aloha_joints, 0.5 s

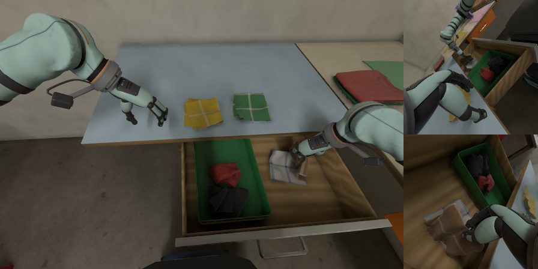R joints 20 78 -8 117 108 -88 -32, 449 -369 107, 19 -38 -90, 8 92 -37, 0, tips 14 33 104, 19 46 105, 3 46 106. L joints 85 62 -52 105 134 -84 -11, 498 96 249, 0 0 -100, 9 100 0, 51, tips 13 -8 104, 17 -71 105, 4 -71 105. Torso joints 128. Base. Head -5 38. Camera 226 -8 568, 57 -7 -82, -8 -100 2
[1.479, 1.081, -0.900, 1.839, 2.347, -1.468, -0.200, 0.63, 0.013, -0.008, 0.104, 0.017, -0.071, 0.105, 0.004, -0.071, 0.105, 0.357, 1.364, -0.132, 2.045, 1.885, -1.529, -0.563, 0.00, 0.014, 0.033, 0.104, 0.019, 0.046, 0.105, 0.003, 0.046, 0.106, 0.128, 0.000, 0.000, 0.000, -0.087, 0.664]

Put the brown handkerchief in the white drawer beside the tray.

[1.479, 1.082, -0.899, 1.839, 2.348, -1.467, -0.200, 0.63, 0.013, -0.007, 0.104, 0.017, -0.071, 0.105, 0.004, -0.071, 0.105, 0.508, 1.286, -0.335, 2.102, 1.724, -1.605, -0.371, 0.00, 0.015, 0.049, 0.098, 0.017, 0.036, 0.101, 0.004, 0.041, 0.102, 0.128, 0.000, 0.000, 0.000, -0.088, 0.664]
